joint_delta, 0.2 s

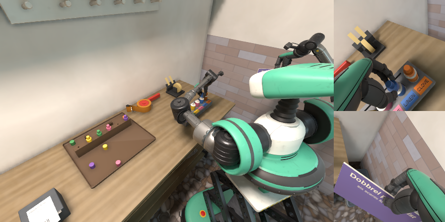R joints 130 87 -73 117 -95 106 -136, 395 -394 342, 0 0 -100, 94 -33 0, 0, tips 16 39 124, 24 53 126, 6 52 125, -10 43 56, -22 42 51. L joints 91 14 -75 80 52 -85 74, 608 -36 113, -7 -15 -99, -98 -17 10, 19, tips 15 -29 124, 24 -63 125, 6 -62 125, -10 -43 56, -22 -42 51. Torso joints 212. Base. Camera -177 538 717, 72 -27 -63, -34 -94 2

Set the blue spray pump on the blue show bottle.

Rt501518493i497490496m499492496r500499500l500500500 L498501499503498500502485t504477493i498513496m500509496r500500500l501501501 B500500500
